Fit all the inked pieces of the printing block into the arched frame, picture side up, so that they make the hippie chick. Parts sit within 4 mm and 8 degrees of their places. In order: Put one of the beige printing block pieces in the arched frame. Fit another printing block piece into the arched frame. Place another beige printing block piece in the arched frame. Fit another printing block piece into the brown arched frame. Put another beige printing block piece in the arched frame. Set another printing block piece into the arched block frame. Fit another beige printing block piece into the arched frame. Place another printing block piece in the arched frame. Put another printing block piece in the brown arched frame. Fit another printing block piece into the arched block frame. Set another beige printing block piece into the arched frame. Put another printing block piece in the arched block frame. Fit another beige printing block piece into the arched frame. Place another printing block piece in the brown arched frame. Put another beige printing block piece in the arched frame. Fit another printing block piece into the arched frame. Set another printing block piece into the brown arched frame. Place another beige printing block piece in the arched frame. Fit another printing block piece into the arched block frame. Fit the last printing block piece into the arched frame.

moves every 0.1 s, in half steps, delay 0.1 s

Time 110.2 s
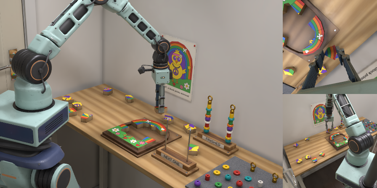C523 R530690659505600501493499600043e461566636

R496500440499584502500e488500513
R496502440500584500500
R496502440498584499500
R496502438498584499500
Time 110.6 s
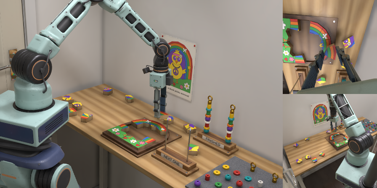C523 R529690644504600498560499580043e458566639

R496504438499584502500
R498506441499584502500
R498510447498584499500
R497512455498582499500
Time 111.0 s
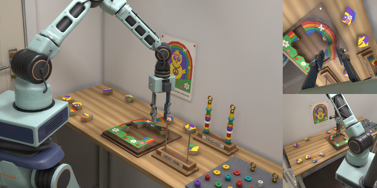C523 R529691632501600496596500528043e459568640

R500512468498574499500
R501516477498562499500
R500514487498542499500
R499508496500526500500
